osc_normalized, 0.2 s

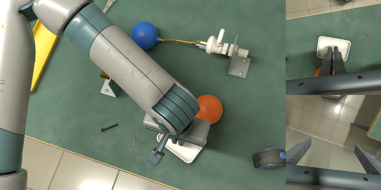R 605 93 297, 0 0 -100, 0 100 0, 128. L 355 503 59, 0 0 -100, -98 21 0, 5. Camera 400 326 921, -16 31 -94, 98 13 -12

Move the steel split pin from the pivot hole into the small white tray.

[0.000, 0.000, 0.000, 0.000, 0.000, 0.000, -1.00, -0.003, -0.007, -0.022, 0.000, 0.000, 0.000, 1.00]
